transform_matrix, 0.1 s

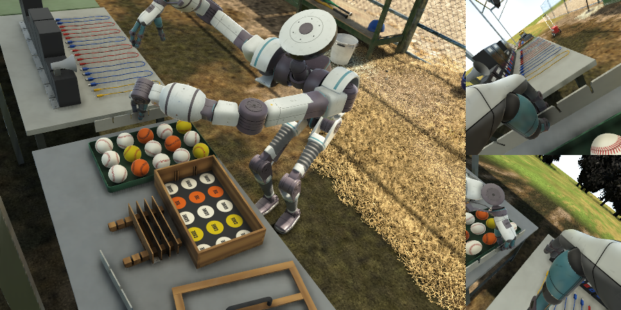R 533 -594 342, 1 0 -100, 99 -15 0, 119, tips 21 -14 152, 30 130 154, 6 130 155. L 722 -451 89, -3 -8 -100, 34 94 -8, 0, tips 21 -47 152, 34 -66 154, 9 -67 154. Base. Camera 1653 760 1170, -62 -44 -65, -65 75 11
right matrix: 0.151 0.989 0.005 0.533 0.989 -0.151 0.002 -0.594 0.003 0.005 -1.000 0.342; gripper: 0.119; thumb: 0.021 -0.014 0.152; index: 0.030 0.130 0.154; middle: 0.006 0.130 0.155
left matrix: -0.940 0.341 -0.028 0.722 0.342 0.936 -0.079 -0.451 -0.001 -0.084 -0.996 0.089; gripper: 0.000; thumb: 0.021 -0.047 0.152; index: 0.034 -0.066 0.154; middle: 0.009 -0.067 0.154
base: 0.000 0.000 0.000

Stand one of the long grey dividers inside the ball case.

right matrix: 0.151 0.989 0.006 0.533 0.989 -0.151 0.002 -0.594 0.003 0.005 -1.000 0.342
left matrix: -0.940 0.341 -0.027 0.724 0.342 0.936 -0.078 -0.443 -0.001 -0.083 -0.997 0.138; thumb: 0.023 -0.060 0.148; index: 0.032 -0.060 0.151; middle: 0.008 -0.060 0.151
